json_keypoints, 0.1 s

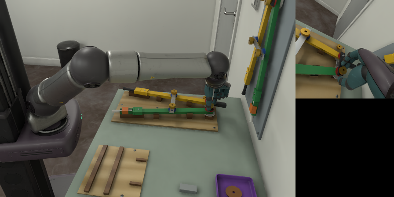R 649 -42 65, -1 -2 -100, 52 85 -2, 32, tips 15 23 124, 24 71 125, 6 70 125, -10 40 66, -21 39 59. Base. Camera 334 -785 593, 9 83 -54, 99 -12 -1
{"arm": {"points": [649.8, -40.1, 184.7, 635.6, -64.1, 65.1, 662.8, -19.7, 64.3], "thumb": [15.0, 23.4, 124.2], "index": [23.8, 70.6, 125.2], "middle": [6.0, 70.3, 125.3], "ring": [-9.8, 40.1, 65.6], "little": [-20.9, 39.3, 59.4]}, "base": [0.0, 0.0, 0.000]}

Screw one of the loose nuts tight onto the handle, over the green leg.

{"arm": {"points": [650.6, -41.3, 184.7, 648.3, -63.2, 64.6, 652.6, -18.9, 64.7], "thumb": [14.9, 27.4, 124.2], "index": [23.8, 67.4, 125.2], "middle": [6.0, 65.3, 125.3], "ring": [-9.9, 40.2, 65.7], "little": [-21.4, 39.3, 58.9]}, "base": [-0.2, -0.1, 0.000]}
